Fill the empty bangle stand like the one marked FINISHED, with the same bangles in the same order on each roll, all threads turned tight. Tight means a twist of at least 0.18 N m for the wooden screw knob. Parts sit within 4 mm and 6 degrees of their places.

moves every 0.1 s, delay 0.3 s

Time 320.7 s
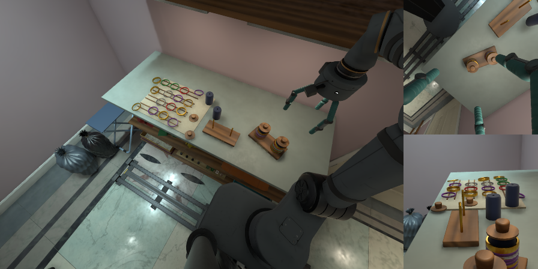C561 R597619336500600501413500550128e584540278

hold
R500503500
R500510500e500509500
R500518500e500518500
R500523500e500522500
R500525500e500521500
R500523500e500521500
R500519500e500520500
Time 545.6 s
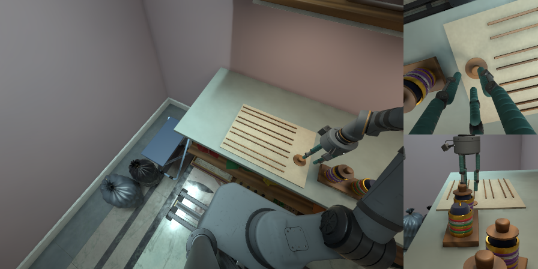C561 R633678318500600500400500498042e615558284

hold
R500499499500500500500
R500499500
hold
R500502500
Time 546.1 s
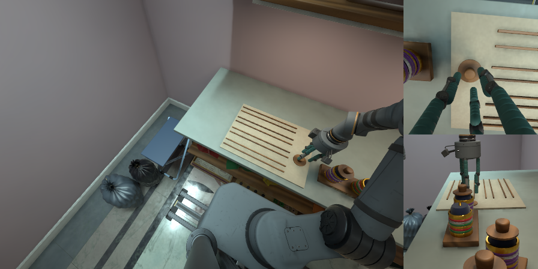C561 R630682320500600500404500471042e614561288

R501507499
R501514498
R501516499500500501500
R500515499
R500511500
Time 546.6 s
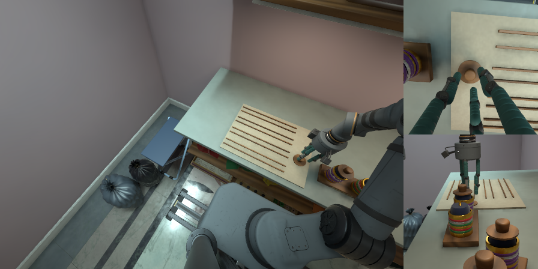C561 R631684320500600500404500471042e614562289

R500507500
hold
hold
hold
R499500500500500500481
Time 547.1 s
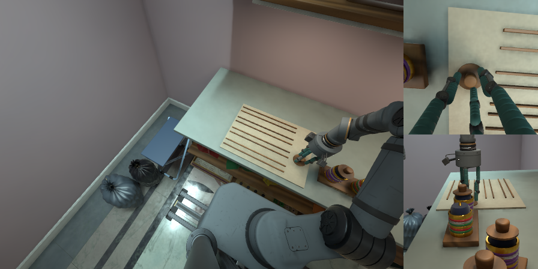C561 R631690319499600500404499471042e616566292

hold
R500500500
hold
hold
hold
hold
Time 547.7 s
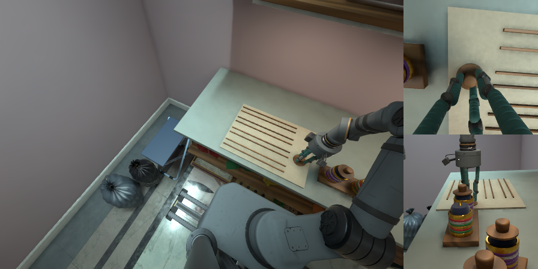C561 R631690319500600500404500471029e616566292

R500500500500500500495
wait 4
R501488500
R503475499
R509464495
R516458492500500500500
R522456491
R525457490
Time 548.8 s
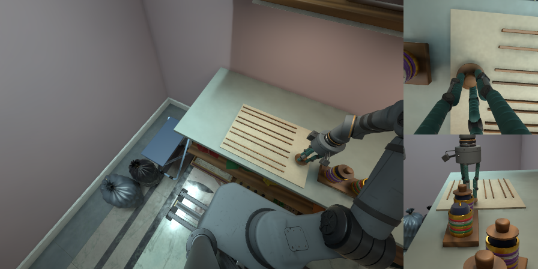C561 R631685319500600500404500471028e615563289

R530461487
R535467484
R541479481
R546490480
R548498479
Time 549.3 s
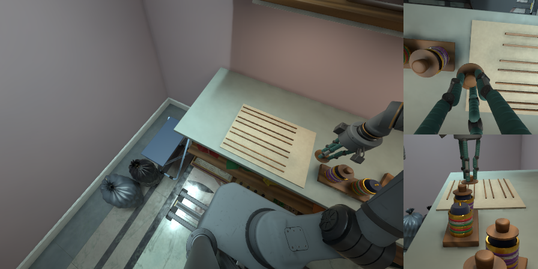C561 R643662314500600501404500471028e615553276

R548501478
R548503478
R547504478
R545508480
R541510482
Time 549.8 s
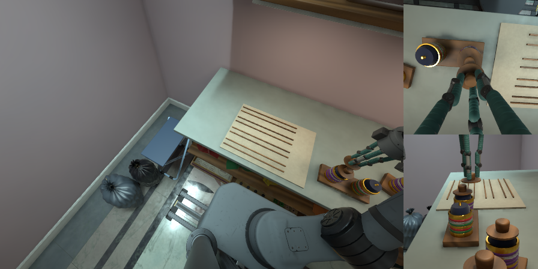C561 R667656302499600500404499471028e626556270

R532510486
R521508491
R510504496
hold
hold
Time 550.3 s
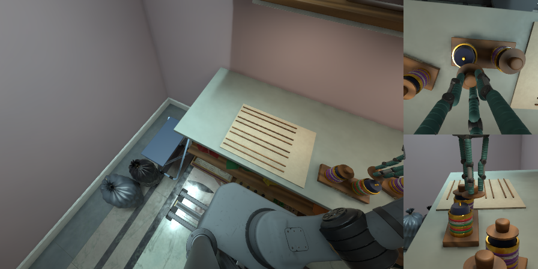C561 R689660292499600500404499471028e640567267

hold
R495501492e497497491
R491502483
R490501478
R491502481
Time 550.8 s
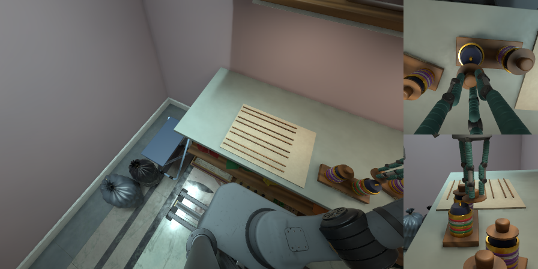C561 R692661291500600500404500471028e642568266

R494504490
R498506497
R499506500
R500506500
hold
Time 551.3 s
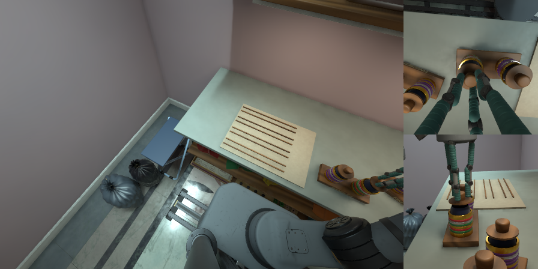C561 R688662282500600500404500471028e639564259

hold
R499502501500522500492
R499502501500544500500
R499502501500551500500
R499502501500552500500
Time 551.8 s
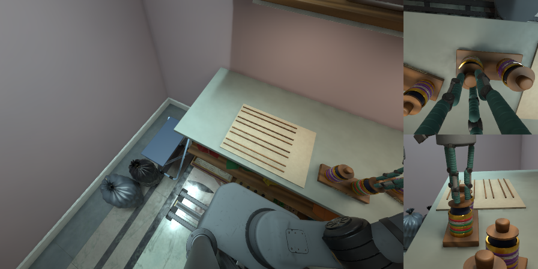C561 R688664282500600500404500471028e640565259

R499502501500552500500
R499502501500550501500
R499502501500538501500
R499502501500525500500
R499502501500519500500
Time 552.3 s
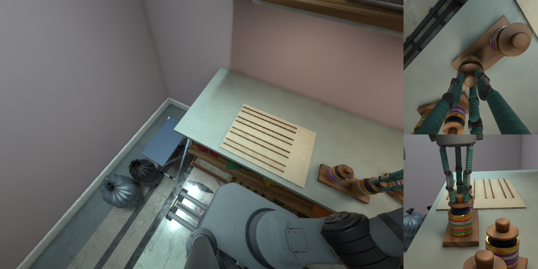C561 R688664282501600500418501557027e640564261

R499502501500518500500
R499502501500517500500
R499502501500517500500
R499502501500517500500
R499502501500518500500
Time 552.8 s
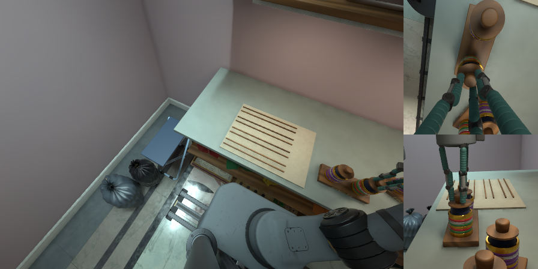C561 R688664282500600500460500591027e640563262

R499502501500518500500
R499502501500517500500e501502498
R499502501500517500500
R499502501500520500500
R499502501500532500500
